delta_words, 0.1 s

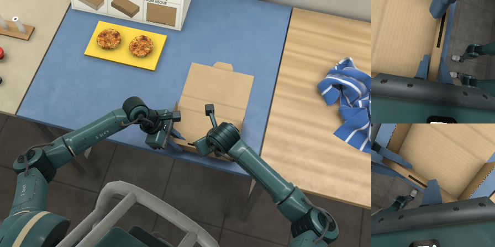R 35 1122 434, -17 94 30, 87 0 49, 0. L -53 1160 445, 54 82 -17, -27 -2 -96, 21. Base. Camera 1184, -3 91 40, 100 3 0

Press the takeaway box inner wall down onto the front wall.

R right 20 up 27 away 8 tipaway 1 cw 7 tipleft 1 L up 1 tipaway 0 B500500500
